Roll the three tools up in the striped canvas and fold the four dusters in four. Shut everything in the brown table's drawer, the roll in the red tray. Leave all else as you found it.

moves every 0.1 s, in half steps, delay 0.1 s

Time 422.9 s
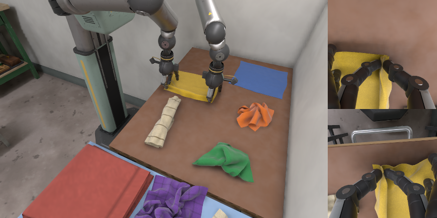C544 R500652448500600500546500589000t500491646i523578645m500509648r477578645e484535392 L550653421500600499454499411000t500509646i523422645m500492649r477422645e532546487

R498494501 L498496501
R498488499 L497490497
R494486493 L494486493
R491486488 L491484490
R488490485 L488488487
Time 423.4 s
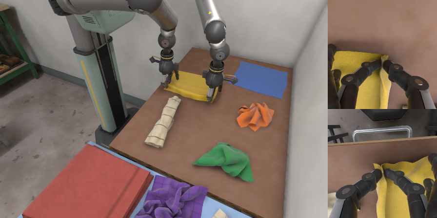C544 R500650447500600500546500589000t500491646i523578645m500509648r477578645e483534391 L549652420500600499454499411000t500509646i523422645m500492649r477422645e531545486

R490496484 L487494483
R493504487 L490504486
R494510491 L494512493
R495512497 L496512499500500500500
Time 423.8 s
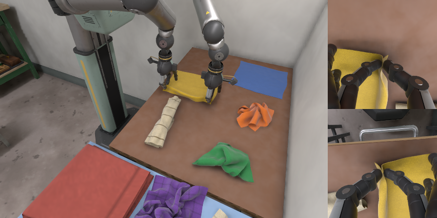C544 R498650444500600500546500589000t500491646i523578645m500509648r477578645e481533388 L547651416500600499454499411000t500509646i523422645m500492649r477422645e528546483

R498510501 L498508501
R499506502 L499504502
hold
hold
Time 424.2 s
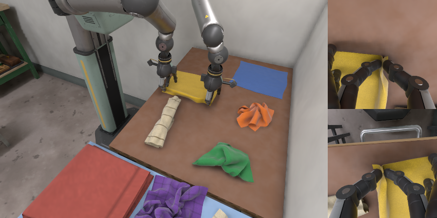C544 R498652443500600500546500589000t500491646i523578645m500509648r477578645e481535388 L547653416500600499454499411000t500509646i523422645m500492649r477422645e527547482

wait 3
R499500502 L499502502
R499502502
L499500502
R500502500
hold
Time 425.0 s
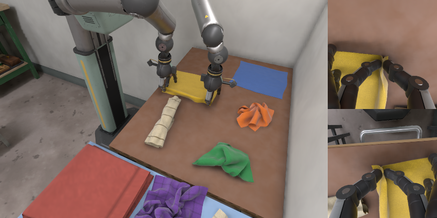C544 R498652443500600500546500589000t500491646i523578645m500509648r477578645e481536388 L547653416500600499454499411000t500509646i523422645m500492649r477422645e527548482

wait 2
R498500501t500509496i500502499m500484493r500502499 L497500503t500490495i500498499m500516492r500498498
R498500499t500498498i500511494m500497497r500511494 L496500499t500501498i500488494m500503496r500488494
R497500497t500486499i500514492m500512498r500517490 L495500497t500514499i500486492m500487498r500482489
R495500497t500482499i500518489m500517499r500520488 L495500497t500518499i500481487m500482498r500482488
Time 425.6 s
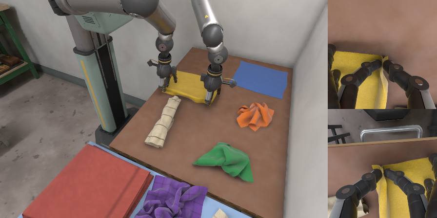C544 R498652443500600500546500589000t500491646i523580644m500509648r477580644e481536387 L547653416500600499454499411000t500509646i523419644m500492648r477419644e527548481

R495500497t500482500i500516489m500519500r500517489 L498498499t500518499i500486489m500481499r500487490
R495498497t500489500i500512491m500511500 L496498499t500511499i500489491m500489500r500490492
R495498497t500495500 L496498499t500505500i500494495
R497498497m500501500r500502498 L495498497
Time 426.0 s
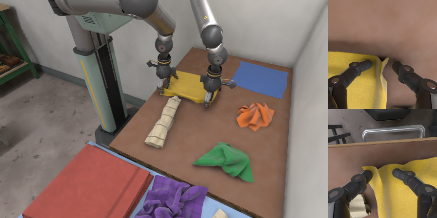C544 R497653442500600500546500589034t500474645i523600631m500525647r477601631e480536386 L546653415500600499454499411034t500526645i523401632m500475646r477400631e526548480

R497500497i500501499 L495498497
R495500497 L495500497
R495500497 L497500497
R497500497 L496500499
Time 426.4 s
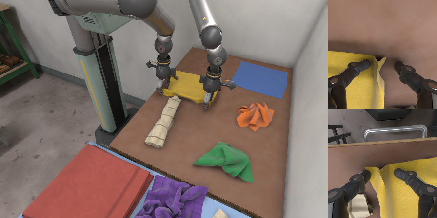C544 R496653441500600500546500589036t500472645i523603629m500526647r477601631e479536385 L546653413499600499454499411037t500528645i523398629m500474646r477397629e525549479

R497502497 L496500501
Rm500499500 L498500501
R498500501 L499500502
L499502502
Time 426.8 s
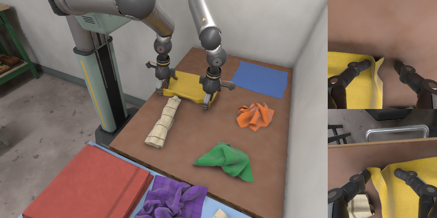C544 R496653440501600500546500589037t500472645i523603629m500527646r477601631e479536384 L545654413500600499454499411037t500528645i523398629m500474646r477397629e524549479

hold
Lm500500501
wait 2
R499494502 L499494502500500500500
R501486502 L499488502
